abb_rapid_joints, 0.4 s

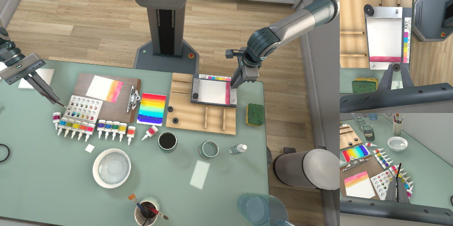R joints 99 72 -99 108 -79 46 -13, 653 -340 141, 48 48 -73, 71 -70 0, 5. L joints 101 73 -103 128 -90 85 153, 449 385 56, 1 0 -100, -99 -15 -1, 24. Torso joints 555. Base. Camera 863 145 770, -31 -5 -95, -12 99 -1
T_ROB_R: MoveAbsJ [98.7,71.6,-99.0,107.9,-79.1,46.1,-12.9], vmax, fine, tool0;
T_ROB_R: g_MoveTo 4.6;
T_ROB_L: MoveAbsJ [100.6,73.0,-103.3,128.0,-89.9,85.5,153.5], vmax, fine, tool0;
T_ROB_L: g_MoveTo 24.1;
Set_torso [554.7];
Set_base [0.0,0.0,0.0];

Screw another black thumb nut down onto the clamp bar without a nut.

T_ROB_R: MoveAbsJ [98.5,71.6,-99.1,108.0,-79.3,45.9,-12.9], vmax, fine, tool0;
T_ROB_R: g_MoveTo 0.0;
T_ROB_L: MoveAbsJ [99.1,73.6,-102.0,128.3,-90.2,85.5,94.8], vmax, fine, tool0;
T_ROB_L: g_MoveTo 18.4;
Set_torso [557.2];
